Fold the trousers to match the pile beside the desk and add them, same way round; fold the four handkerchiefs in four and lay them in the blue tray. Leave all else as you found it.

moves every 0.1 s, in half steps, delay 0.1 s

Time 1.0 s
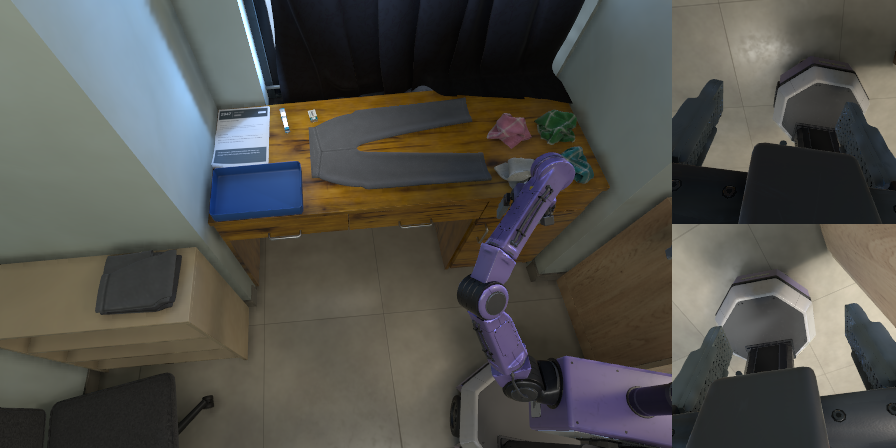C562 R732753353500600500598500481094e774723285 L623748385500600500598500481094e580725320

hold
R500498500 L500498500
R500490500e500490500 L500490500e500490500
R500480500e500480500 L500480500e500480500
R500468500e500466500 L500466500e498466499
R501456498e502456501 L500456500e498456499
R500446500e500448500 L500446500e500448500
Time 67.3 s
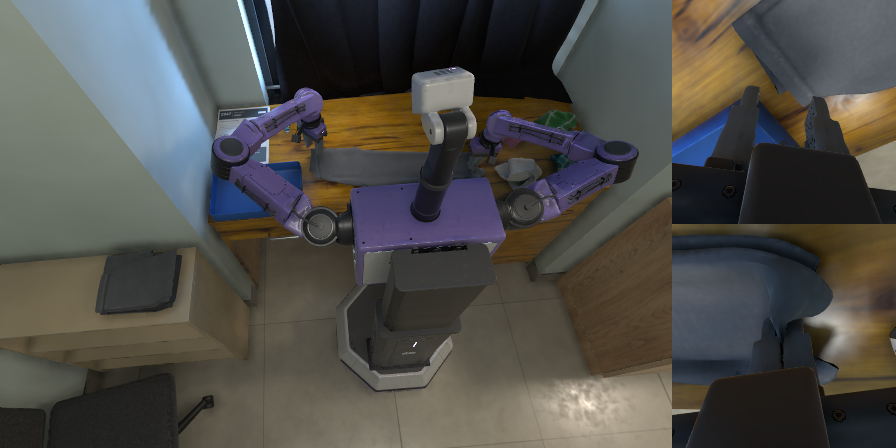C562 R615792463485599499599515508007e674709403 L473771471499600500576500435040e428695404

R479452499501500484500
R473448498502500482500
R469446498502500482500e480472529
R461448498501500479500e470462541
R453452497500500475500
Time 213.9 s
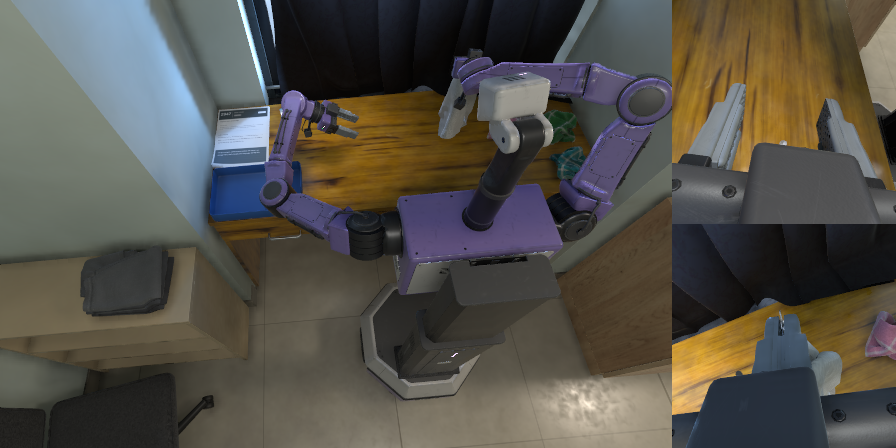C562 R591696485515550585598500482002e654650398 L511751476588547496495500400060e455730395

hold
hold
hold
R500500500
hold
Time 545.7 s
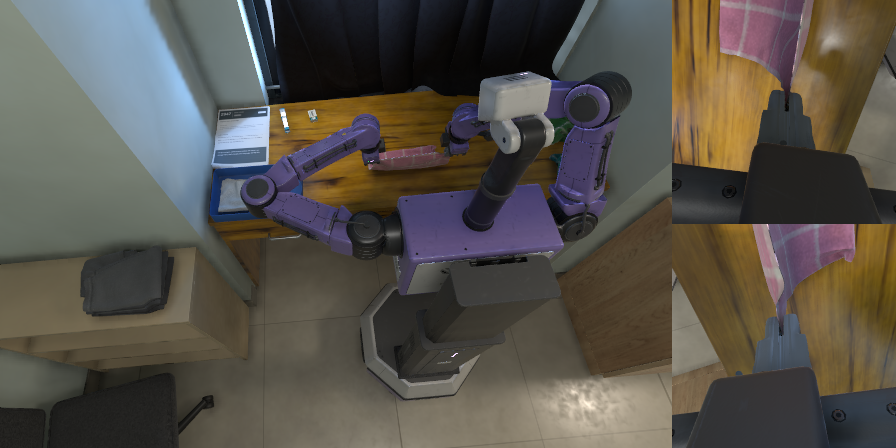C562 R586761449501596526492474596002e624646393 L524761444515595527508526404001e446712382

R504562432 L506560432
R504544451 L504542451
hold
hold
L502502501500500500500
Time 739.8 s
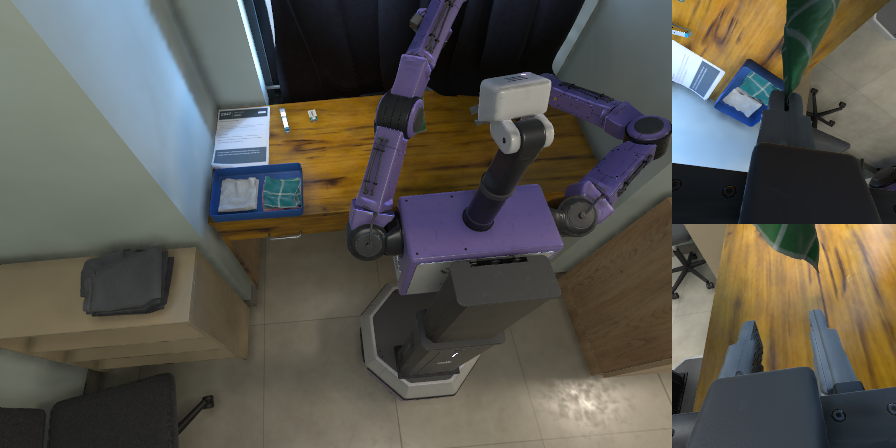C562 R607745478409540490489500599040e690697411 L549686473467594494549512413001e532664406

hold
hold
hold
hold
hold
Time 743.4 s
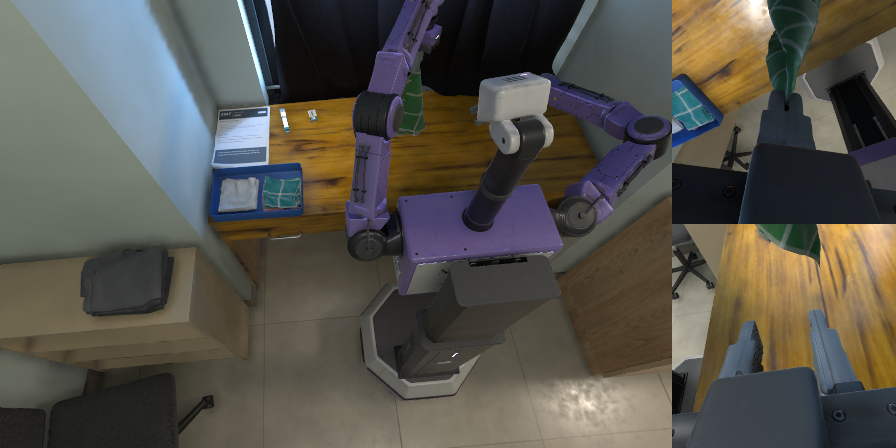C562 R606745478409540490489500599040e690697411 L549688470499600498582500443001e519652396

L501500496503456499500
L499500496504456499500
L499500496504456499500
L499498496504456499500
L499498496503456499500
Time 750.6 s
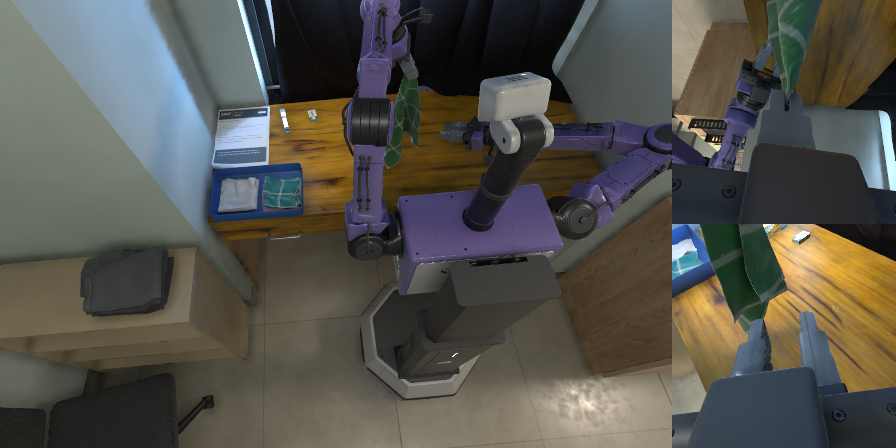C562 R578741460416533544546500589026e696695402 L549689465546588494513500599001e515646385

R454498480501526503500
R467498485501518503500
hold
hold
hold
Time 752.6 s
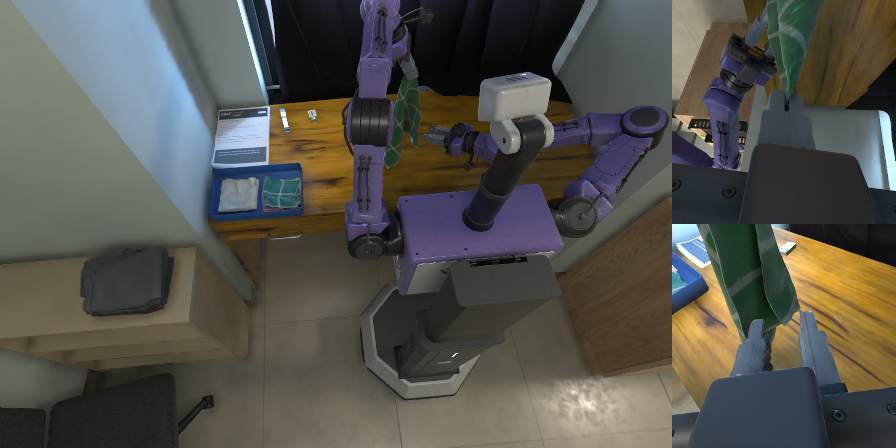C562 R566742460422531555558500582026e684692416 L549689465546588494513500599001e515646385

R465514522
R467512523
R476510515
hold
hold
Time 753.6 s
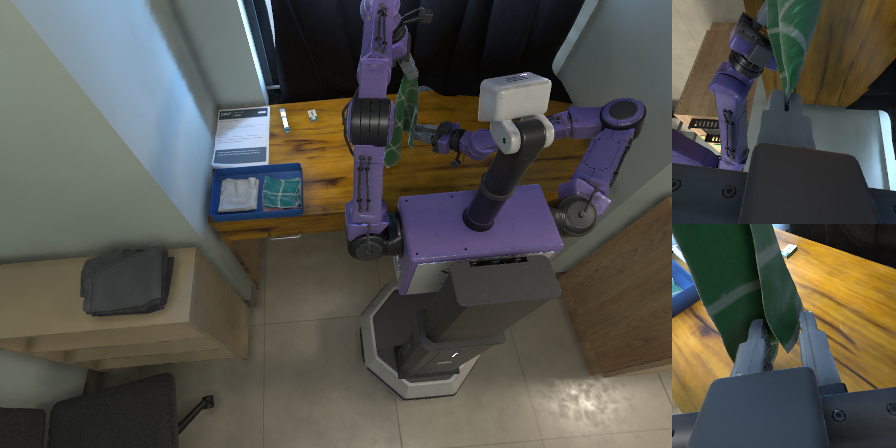C562 R558745465422531555558500582026e676693423 L549689465547588494513500599001e515646385

hold
R500500500500500500474
hold
hold
hold
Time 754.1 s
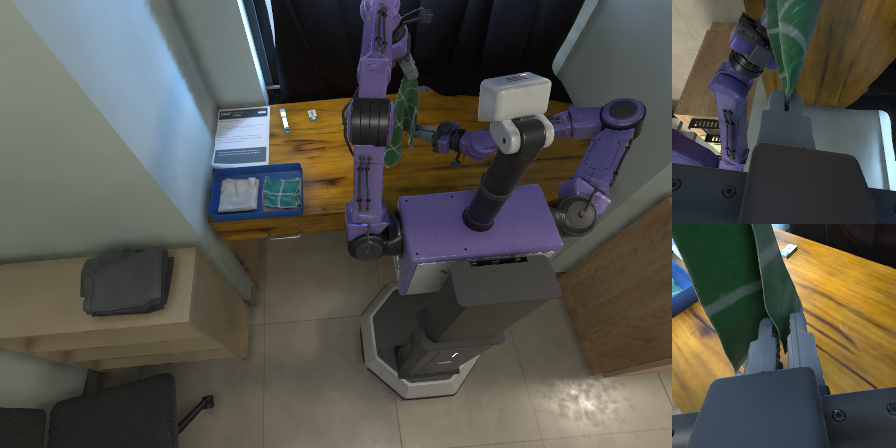C562 R558745465422531555558500582002e676693423 L549689465547588494513500599001e515646385

hold
hold
hold
hold
hold
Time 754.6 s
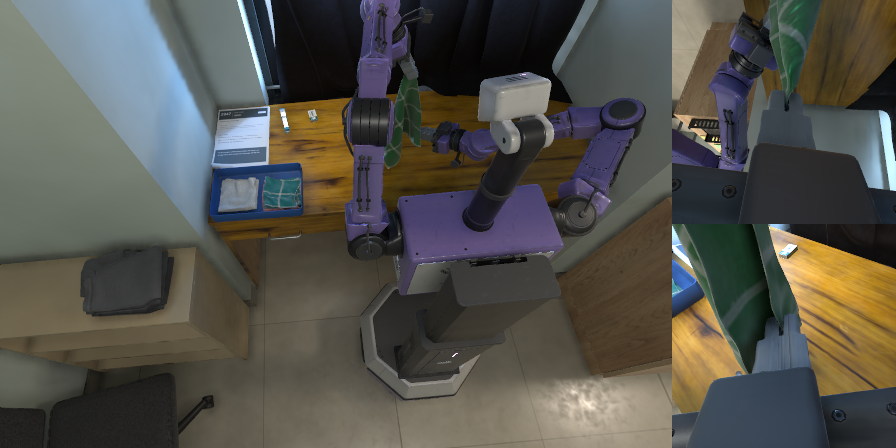C562 R558745465422531555558500582002e676693423 L549689465547588494513500599001e515646385

hold
hold
hold
hold
R504496501499498497500 L496502501501512504500
R505494504497496495500 L494504500504524508500
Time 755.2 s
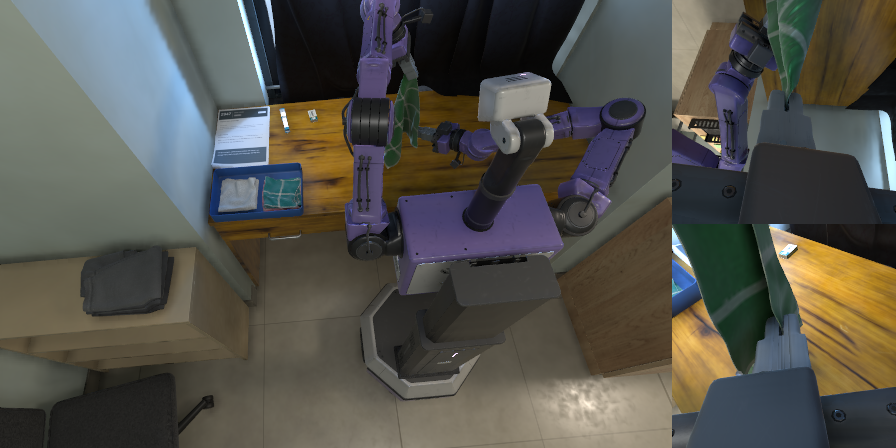C562 R558745465422532555557500582002e676693423 L549689465546589493515500599001e515646386

R506492506496494494500 L491506501506532513500
R506492506496492494500 L489506501508536513500
R508492507496492494500 L489506501508536515500
R509492505496492494500 L489506501508536515500
R509492505496492492500 L489506503508536515500
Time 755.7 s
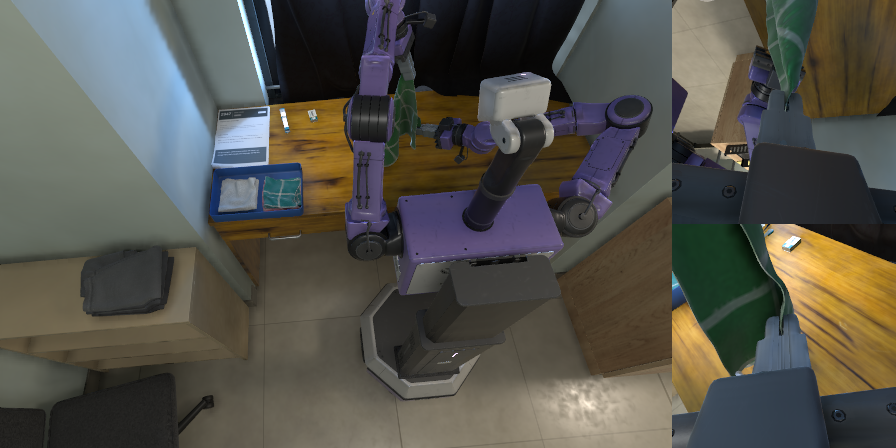C562 R560744466421536550554500584002e677689421 L547691465536593488537498593001e515648389

R507492504496492492500 L489506503506538513500
R506492506496492492500 L489506503506538513500
R506492506496494494500 L489506503506538515500
R508492507496494494500 L489506503508536515500
R509492505496492494500 L489506503508538515500
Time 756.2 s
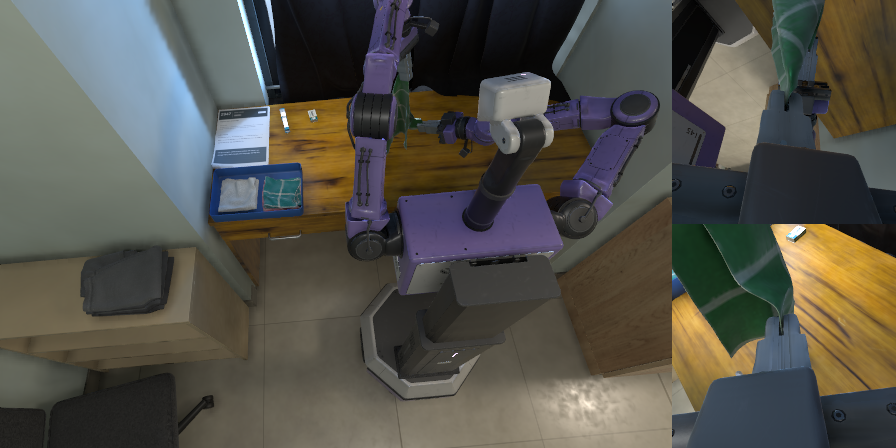C562 R561742468421541545549500587002e676683418 L545692466522596484561499579001e517650392

R509492505496490492500 L488508504509538511500
R509490505497490491500 L486508504510538508500
R509492505496490488500 L485510506511538506500
R510492508496490488500 L485510506511538504500
R510492508495490490500 L488510504511540504500
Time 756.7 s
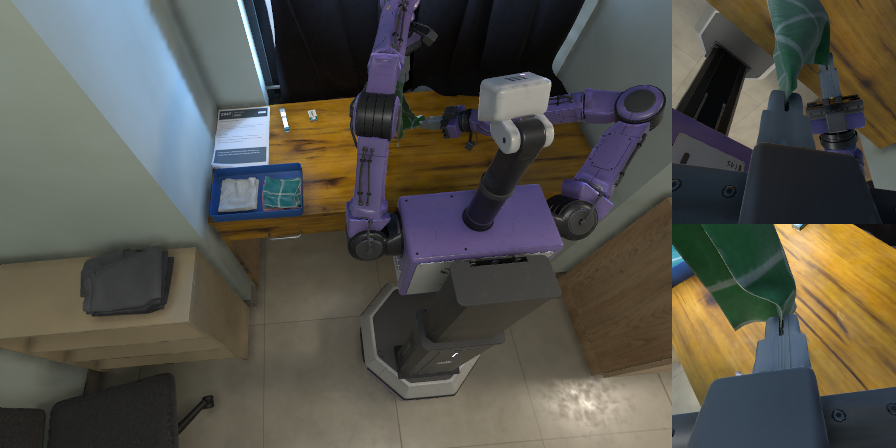C562 R563741469421548538543500590002e674677416 L542694467511599487581499559001e518650393

R511492506495490490500 L487510506511540506500
R511492506495490490500 L487510506513540506500
R511490506496490488500 L487510506513538506500
R510492508496490488500 L485510506511538504500
R509490505496490488500 L486510504511538504500
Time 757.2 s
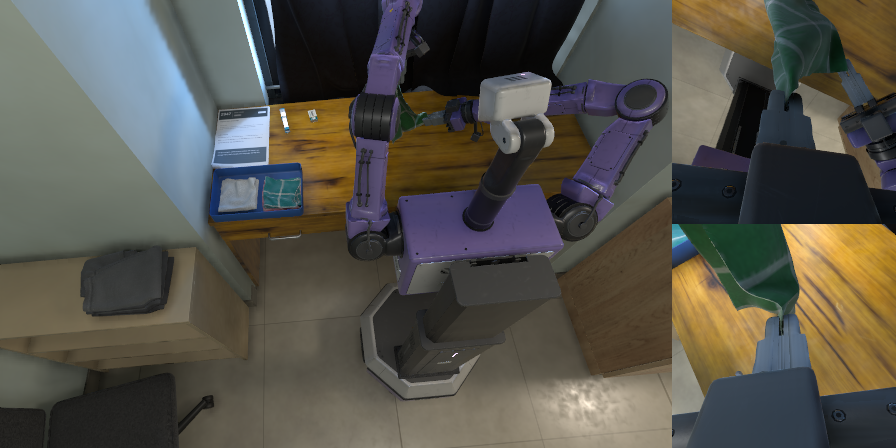C562 R566739470422555530536500593002e670669413 L539696468504600493594498533001e518649391

R508492507495490490500 L487510506511538504500
R510492508495490490500 L487510506511540506500
R512492508496490486500e468472489 L487512506509540503500
R512490508497490484500e462468487 L485514508506538502500
R509492505498492487500e468474489 L488512504502528501500
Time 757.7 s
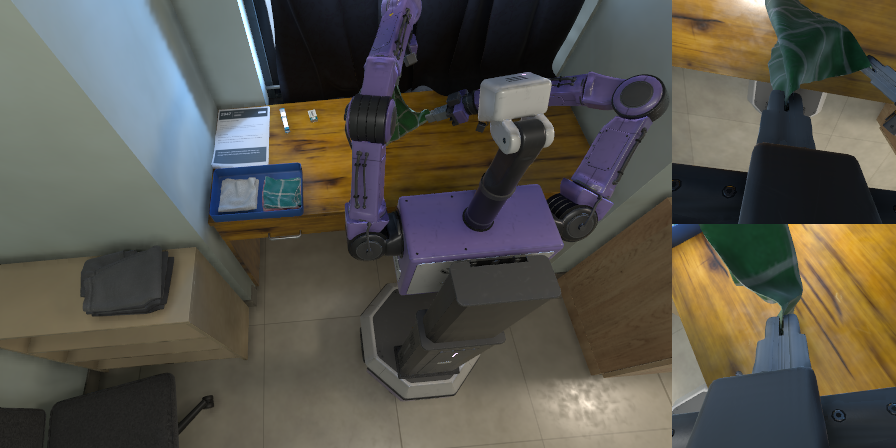C562 R568737472425563523529500596002e665664411 L537698470501600500600499505001e515648389

R503494503
hold
hold
hold
L500500500
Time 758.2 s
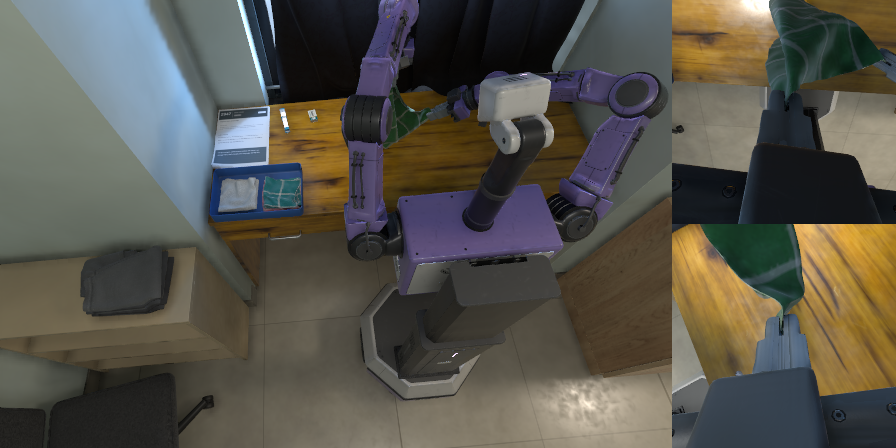C562 R569736473428566520527499596002e661660409 L535700470500600500600500496001e513648389

hold
R503498503499496496500 L495506503501510498500
R508494507497492489500 L490512505503524499500
R512490508495490484500 L485518508503536499500
R512488508496488482500 L482520509503540499500
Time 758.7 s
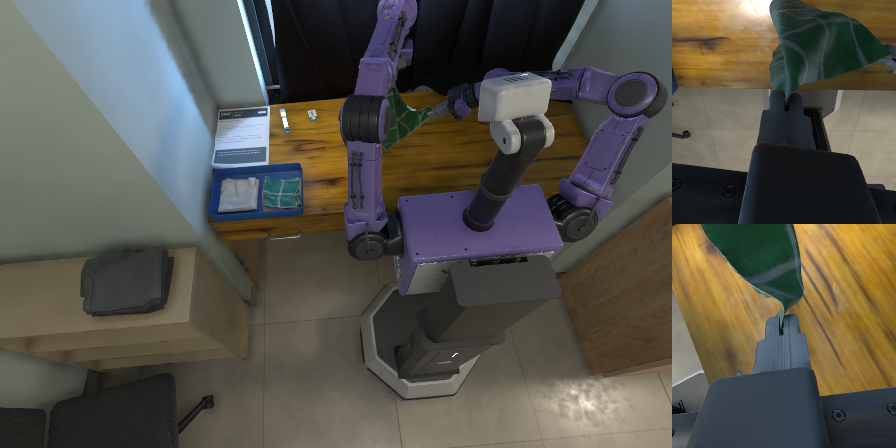C562 R570736473430569518524499597002e660660409 L535701471501600501599499488001e512648389

R511488510496488480500 L482520509503542499500
R513488511496488480500 L484518510503542499500
R515488511496488480500 L484518510502542501500
R515486511496488480500 L484520510504540501500
R515486513495490477500 L484522511504542499500
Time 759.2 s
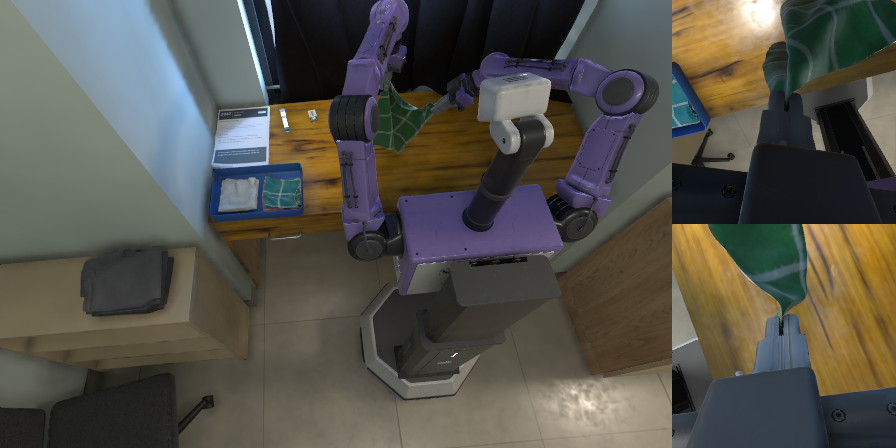C562 R573733476440580509515499599002e651656408 L530705473502600502590499456001e506650391

R516486516496490473500 L483526513503542499500
R515486518497490472500 L482528515503544497500
R515486520497490472500 L484528518503544499500
R515486520497490472500 L483528520503544499500
R516484520499490470500 L484528518503544499500
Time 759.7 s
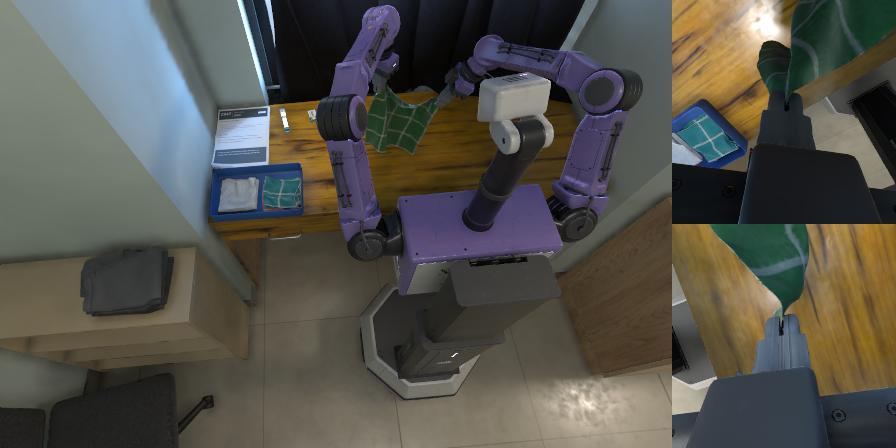C562 R576730479455589504508500600002e643655409 L527711476504600503573500432001e501652393

R516484520499490470500 L484530518503544497500
R516484520499490470500 L484528518503544497500
R514486521499490472500 L485528520501542498500
R513488525499490472500 L486526523501540498500
R511490529500492475500 L487526525501540498500
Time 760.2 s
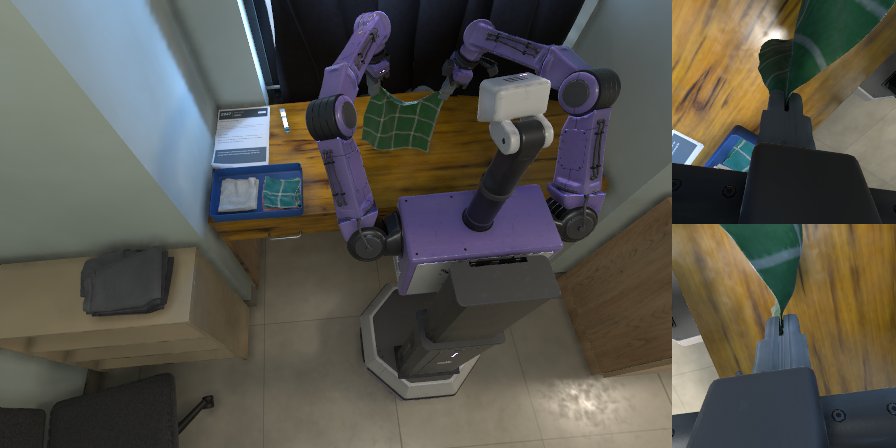C562 R579727484475597501501500600002e633656411 L524717480506600503548500412001e495656398

R513490532500492475500 L487526527503540499500
R511490531500492475500 L487524527503538499500
R511490531500492475500 L487524527501538498500
R510492528501494477500 L489520526501532498500
R510494528502494482500 L489516526501524498500
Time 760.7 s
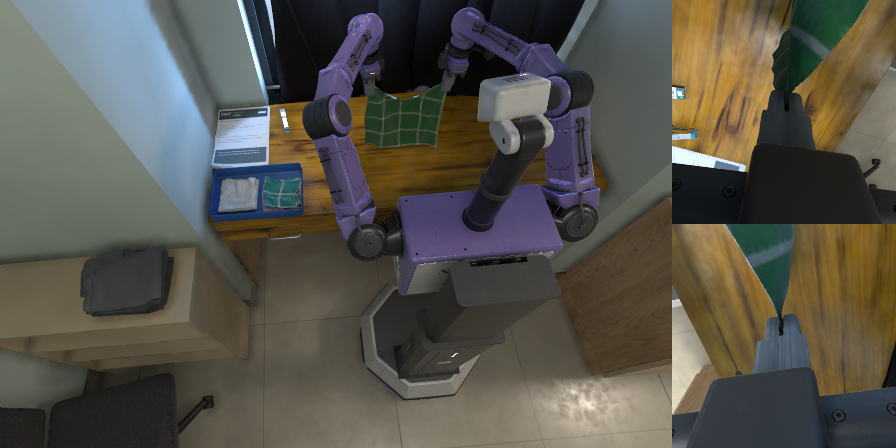C562 R581725490494600499495500600002e624662416 L521722486509600501521500402001e492662404

R508496528503496486500 L492512525500518500500
R506498525502496488500 L494508523500516500500
R504498518 L496506518
hold
L499500504502502501500
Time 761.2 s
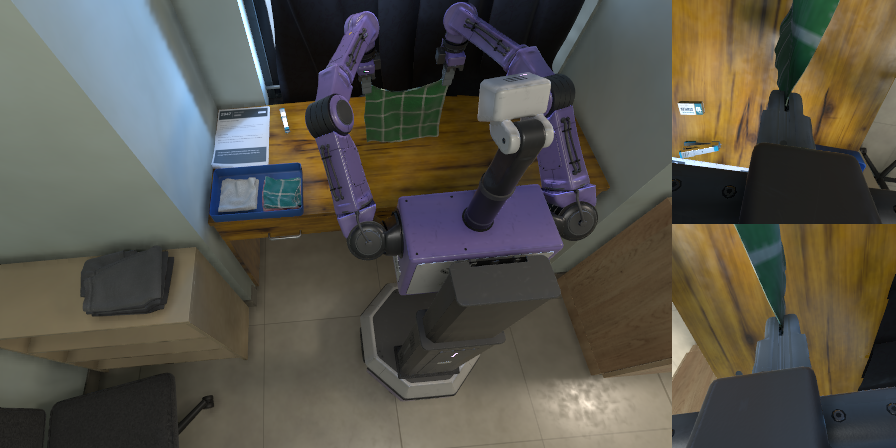C562 R583724496503600500492500600002e619668420 L519725491509600500509499400001e493668409

hold
hold
R500500500
hold
hold
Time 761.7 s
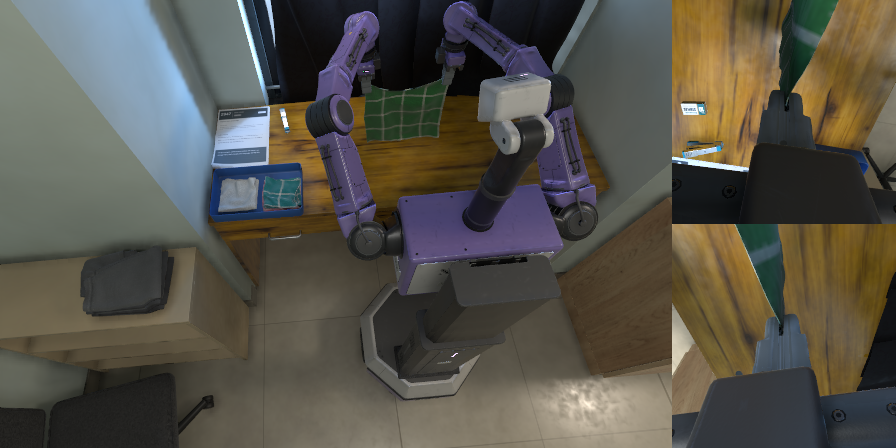C562 R583724496503600500492500600002e618669420 L519725491509600501508500400001e493668409

hold
L501500498
hold
hold
hold
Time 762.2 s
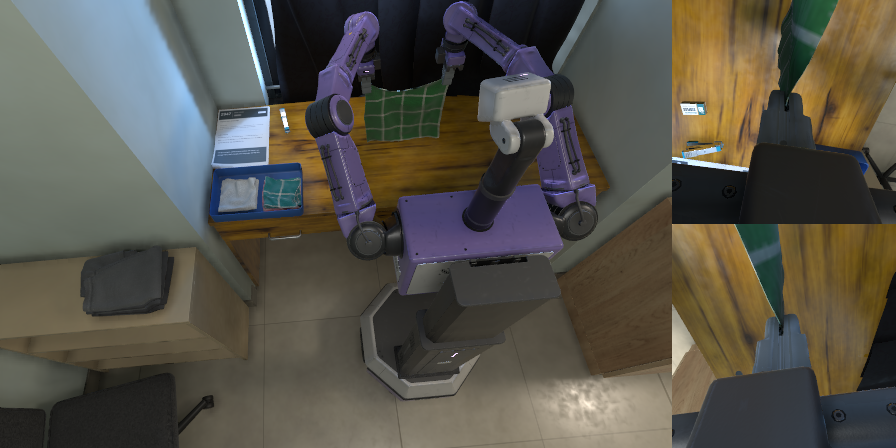C562 R583724496503600500492500600002e618669420 L519725491509600501508500400001e493668409

hold
hold
hold
hold
hold
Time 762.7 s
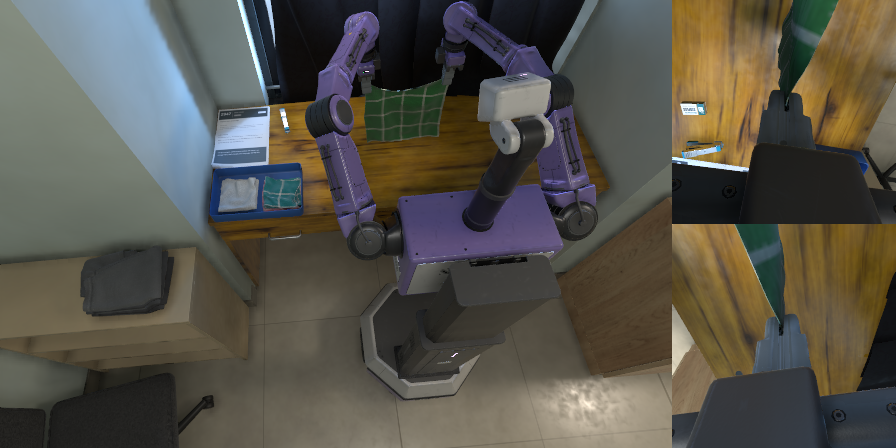C562 R583724496503600500492500600002e618669420 L519725491509600501508500400001e493668409

hold
hold
hold
R500502494 L500500494
R504510461503500499500 L502508463502500501500
R506520424506500500500 L502518423506502500500
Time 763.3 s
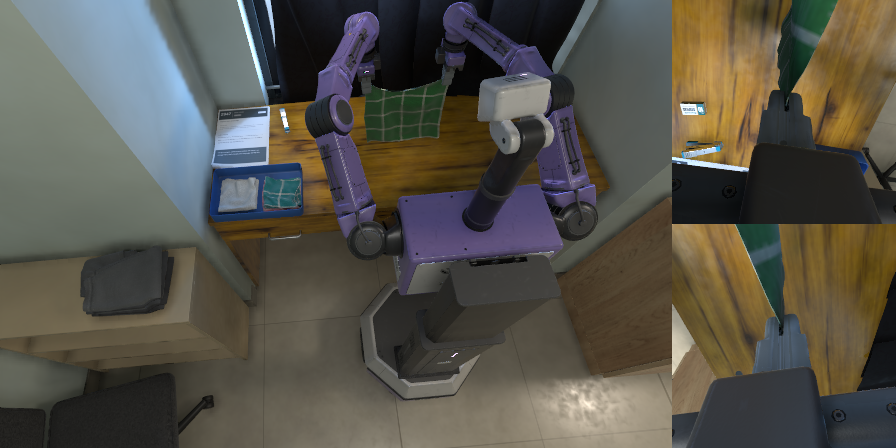C562 R583725495503600500493500600002e619667419 L519725490509600501508500400001e492667408

R511526392508498501500 L504524392508502501500
R511536371513498500500 L505532369511502499500
R512560355516498501500 L509556353516500501500
R513586340521500501500e507426365 L511582341520500503500e428470379
R514616338523500501500e503446383 L512614337523500501500
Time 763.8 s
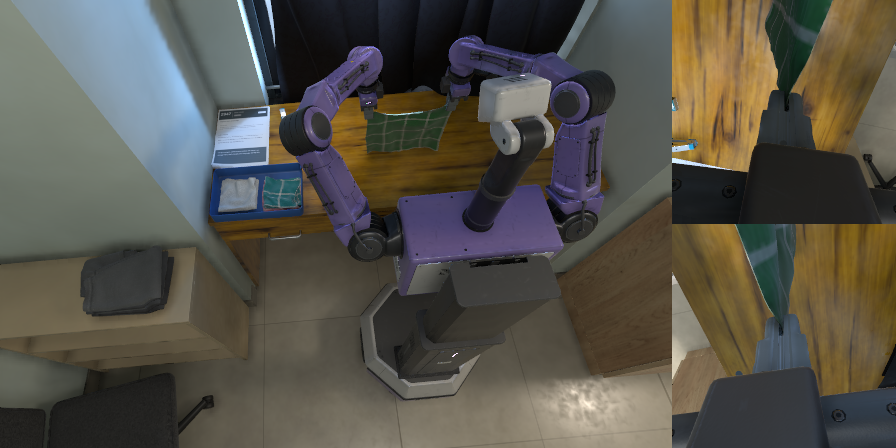C562 R585735468502599512492489599002e625648396 L521735463508599512509511401001e478656385

R514638342523500501500e495468418 L512636342523502501500
R512644369519500500500e487490464 L512644367519502500500
R510638400515500501500e468504494 L511636398515502501500
R506614430508500503500e460514512 L509612429508502501500
R504590451e460516520 L506588451
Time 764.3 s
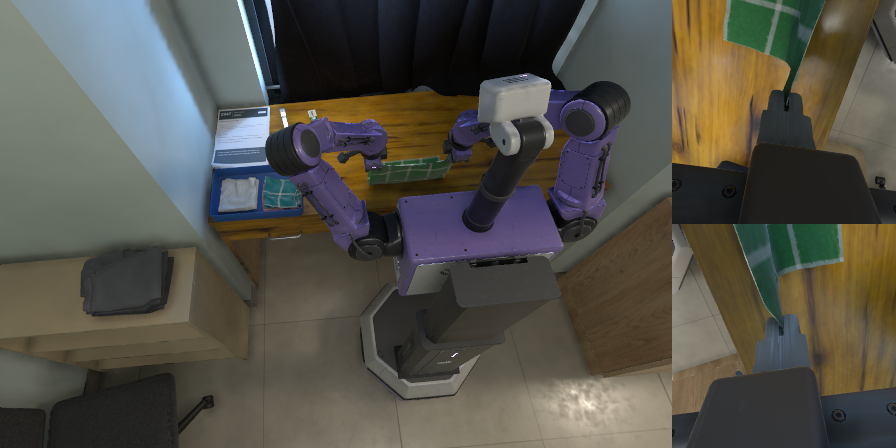C562 R588761443503597525492475597002e622644386 L523760438507597525508525403001e476653376

R501554471e472512516 L504554470
R501526485e484508510
R499508496e495502503
hold
L500500500
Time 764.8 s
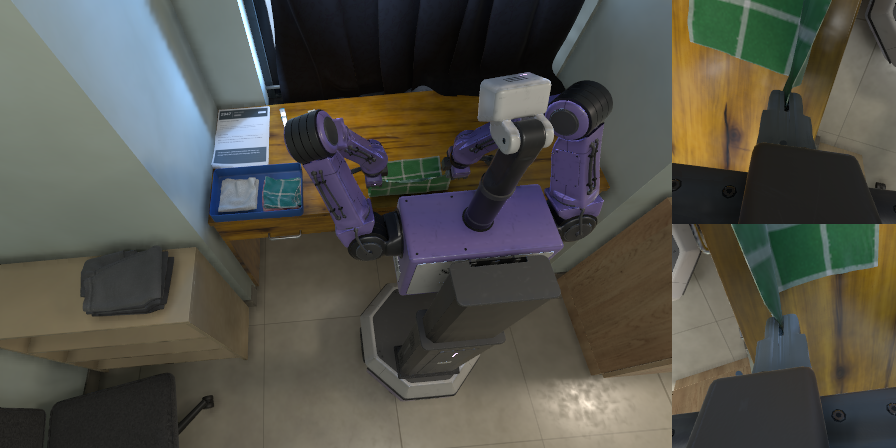C562 R588770438501597526493475596002e616646388 L523770433507596526507525404001e485650380

hold
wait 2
R500498506488498498500 L499498508487500500500
R499496515473498498500 L499498515473500498500
R501496522461500498500 L501498522461500498500
R504498527457500496500 L500500525457500496500
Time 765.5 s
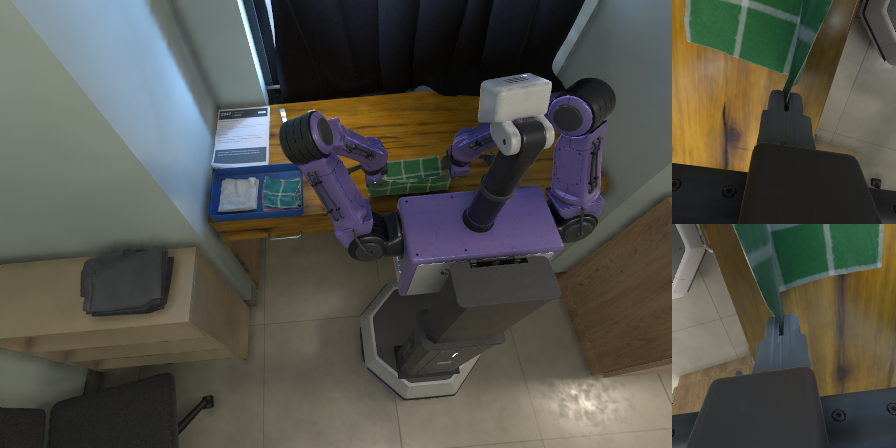C562 R588769439502598520492480598002e620647393 L523769434507598520508520402001e481653382

R503504543461500498500 L501504542460500495500
R501510559465500497500 L499510559465500497500
R498516575469500498500 L498516575470500496500
R498522582472500497500 L498522582472500497500
R499534578473500498500 L497532579473500498500
